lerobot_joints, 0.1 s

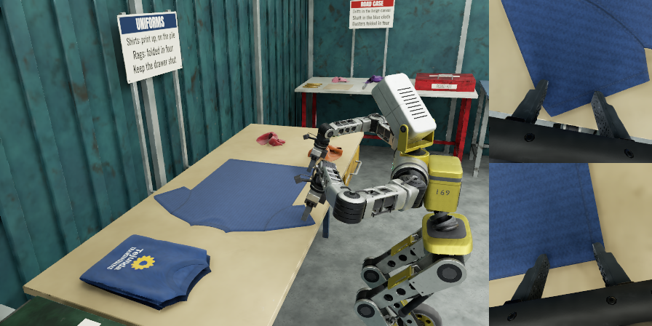R joints 101 58 -96 107 81 -79 51, 498 -264 850, 34 -1 -94, -3 -100 0, 60. L joints 104 59 -97 129 80 -82 69, 407 203 851, 34 -1 -94, -3 -100 0, 60. Torso joints 252. Base. Camera 90 1535 1620, 37 -85 -37, -93 -37 -5
{"right_j1.pos": 101.1, "right_j2.pos": 58.1, "right_j3.pos": -96.3, "right_j4.pos": 106.9, "right_j5.pos": 80.9, "right_j6.pos": -78.7, "right_j7.pos": 51.3, "right_grip.pos": 55, "left_j1.pos": 104.4, "left_j2.pos": 58.8, "left_j3.pos": -97.0, "left_j4.pos": 128.8, "left_j5.pos": 80.2, "left_j6.pos": -82.3, "left_j7.pos": 69.3, "left_grip.pos": 55, "t1.pos": 252.2, "forward.pos": 0.0, "left.pos": 0.0, "turn_left.pos": 0.0}

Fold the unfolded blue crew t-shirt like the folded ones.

{"right_j1.pos": 100.6, "right_j2.pos": 57.9, "right_j3.pos": -96.4, "right_j4.pos": 106.6, "right_j5.pos": 80.6, "right_j6.pos": -78.2, "right_j7.pos": 51.3, "right_grip.pos": 55, "left_j1.pos": 103.9, "left_j2.pos": 58.8, "left_j3.pos": -97.2, "left_j4.pos": 128.7, "left_j5.pos": 79.6, "left_j6.pos": -82.0, "left_j7.pos": 69.3, "left_grip.pos": 55, "t1.pos": 252.2, "forward.pos": 0.0, "left.pos": 0.0, "turn_left.pos": 0.0}
